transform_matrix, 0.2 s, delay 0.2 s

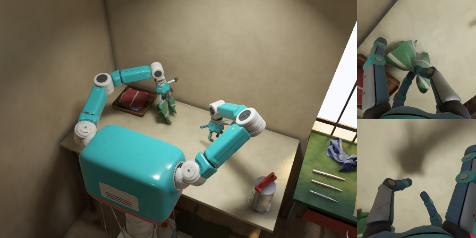R 442 -239 129, -1 -1 -100, -94 35 1, 27, tips 0 -21 123, 97 0 108, 0 20 123, -96 0 109. L 574 111 167, 9 -19 -98, 0 -98 19, 0, tips 0 3 123, 75 0 122, 0 -11 122, -75 0 122. Base. Camera -716 -554 1460, 64 29 -71, 41 -91 0
right matrix: -0.354 -0.935 -0.009 0.442 -0.935 0.354 -0.009 -0.239 0.011 0.005 -1.000 0.129; gripper: 0.027; thumb: 0.000 -0.021 0.123; index: 0.097 0.000 0.108; middle: 0.000 0.020 0.123; ring: -0.096 0.000 0.109
left matrix: 0.996 0.001 0.093 0.574 0.019 -0.981 -0.193 0.111 0.091 0.193 -0.977 0.167; gripper: 0.000; thumb: 0.000 0.003 0.123; index: 0.075 0.000 0.122; middle: 0.000 -0.011 0.122; ring: -0.075 0.000 0.122
base: 0.000 0.000 0.000

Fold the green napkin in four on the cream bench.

right gripper: 0.028; thumb: 0.000 -0.020 0.123; index: 0.096 0.000 0.108; ring: -0.097 0.000 0.109
left matrix: 0.998 0.002 0.065 0.550 0.014 -0.983 -0.185 0.076 0.063 0.186 -0.981 0.169; thumb: 0.000 -0.008 0.117; index: 0.074 0.000 0.122; middle: 0.000 0.003 0.114
